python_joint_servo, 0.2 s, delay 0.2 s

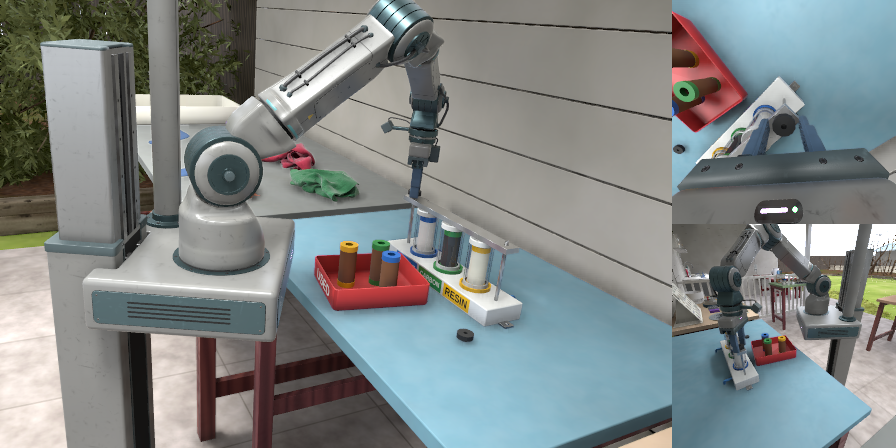R joints -20 48 44 87 -36 60 -95, 445 429 177, -1 0 -100, 20 98 0, 42. Torso joints 545. Base. Camera 240 -913 557, 1 94 -34, 100 1 7
arm.servo_j([-0.354, 0.846, 0.772, 1.511, -0.634, 1.055, -1.657])
arm.gripper.move(0.042)
torso.move(0.545)
base.move(0.000, 0.000, 0.000)

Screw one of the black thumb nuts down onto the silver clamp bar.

arm.servo_j([-0.355, 0.847, 0.771, 1.510, -0.635, 1.055, -1.659])
arm.gripper.move(0.027)
